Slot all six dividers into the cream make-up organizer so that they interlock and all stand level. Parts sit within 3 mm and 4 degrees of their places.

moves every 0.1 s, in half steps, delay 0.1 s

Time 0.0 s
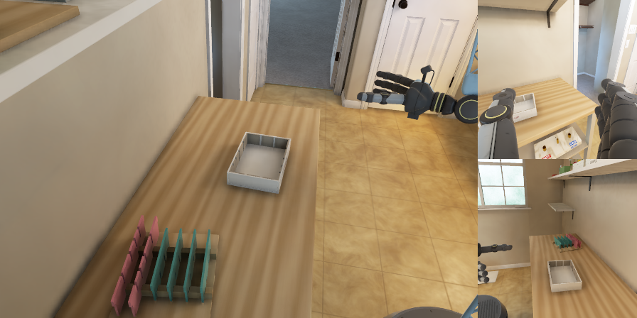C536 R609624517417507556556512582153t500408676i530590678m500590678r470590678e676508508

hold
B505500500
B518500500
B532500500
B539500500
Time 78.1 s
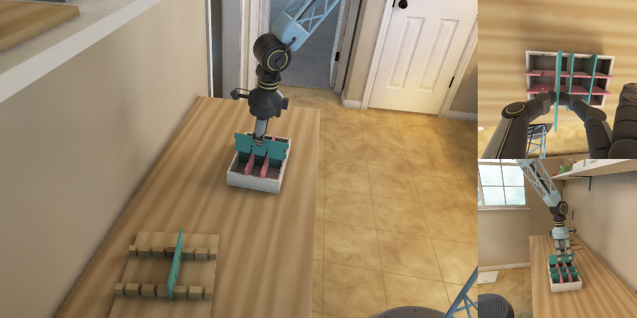C536 R519651485495600509524493597000t500488675i530620661m500510677r470626655e597494482

R500508500
R500510500
R500510500
R500512498
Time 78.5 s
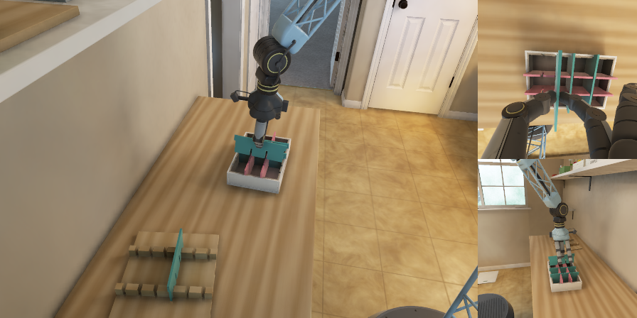C536 R519653485495600509524493597000t500488675i530620661m500510677r470626655e597495483

R500510498
R502512500
R502512500
R500512500
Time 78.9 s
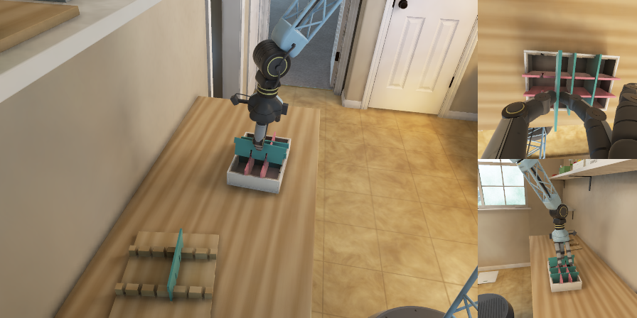C536 R519656485495600509524493597000t500488675i530620661m500510677r470626655e596497483

R500508500
R502506500
R502504498
R502504498
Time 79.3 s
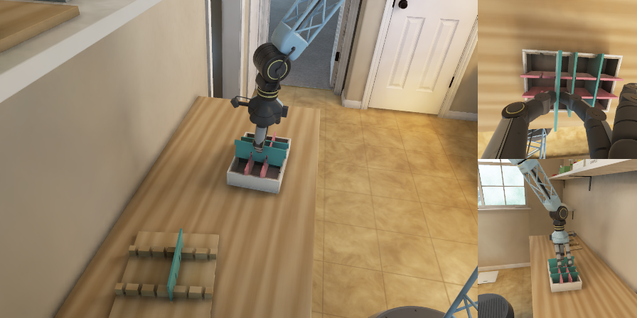C536 R519658485495600509524493597000t500488675i530620661m500510677r470626655e595498483

R500504500500500498500
R500506500498500496500
R496506502497500494500
R496508502497500492500
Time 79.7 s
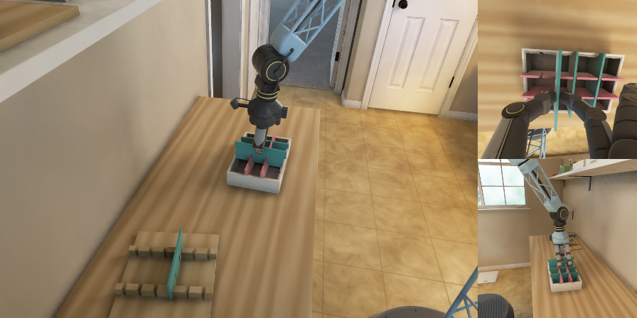C536 R519659485497600508524493597000t500488675i530620661m500510677r470626655e595500483

R494510499499500492500
R494510499
R496510500500500498500
R498510502
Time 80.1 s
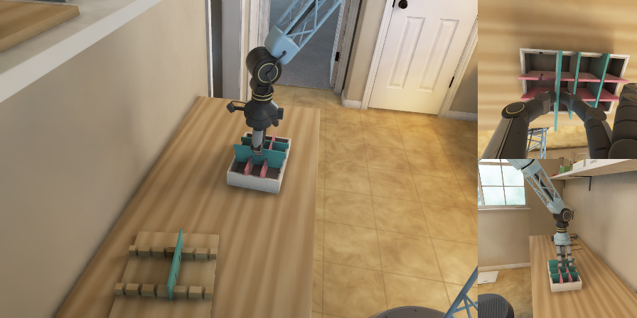C536 R518661485502600507524493597000t500488675i530620661m500510677r470626655e593504484

R500512500
R500512498
R500512498
R500510500
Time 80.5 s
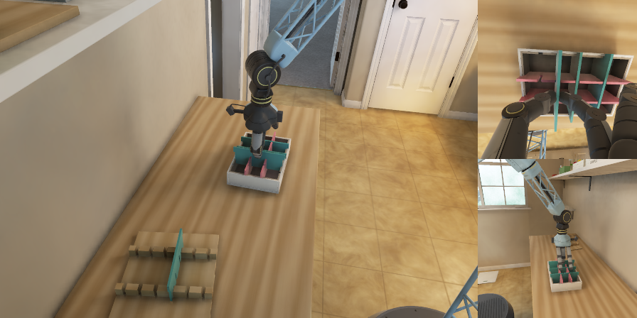C536 R518663485502600507524493597000t500488675i530620661m500510677r470626655e592506484

R500510500
R500512500
R500512500
R502512500
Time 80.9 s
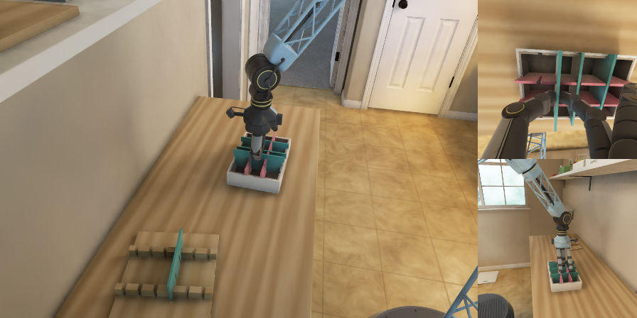C536 R518666485502600507524493597000t500488675i530620661m500510677r470626655e592508484

R502512500
R500512500
R500510500
R500508500
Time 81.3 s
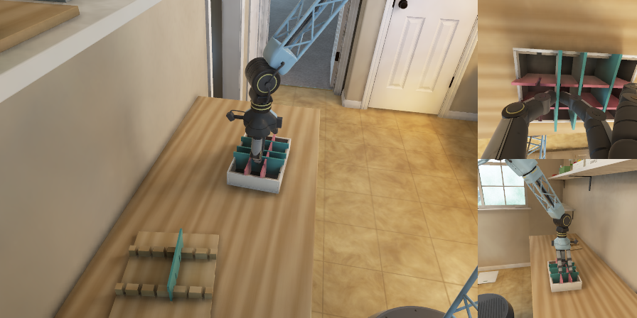C536 R518668485502600507524493597000t500488675i530620661m500510677r470626655e591510484

hold
hold
Rt500515493i500504497m500476488
Rt500507497i500502498m500489495
Rt500499500i500499500m500499500
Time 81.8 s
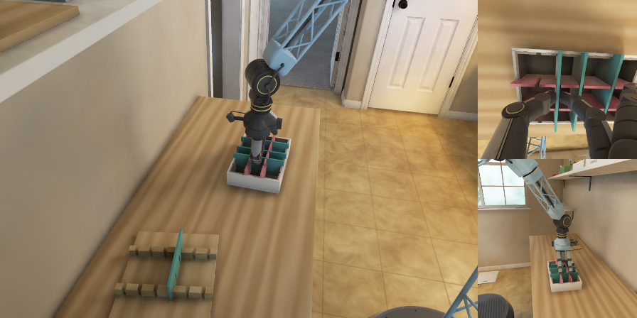C536 R518669485502600507524493597000t500488675i530621660m500510677r470626655e591511484

Ri500499501m500501500
Rt500499500i500496503
hold
Rt500498500i500498502m500501500
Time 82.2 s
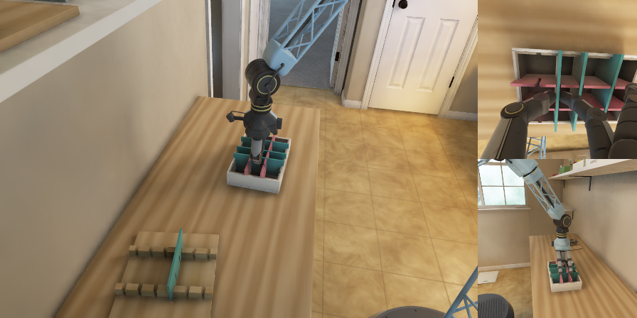C536 R518669485502600507524493597003t500486675i530621661m500512678r470626655e591511484

Rt500496500i500500501m500503500
Rm500504499
Ri500503498m500503500
Ri500505496r500499501
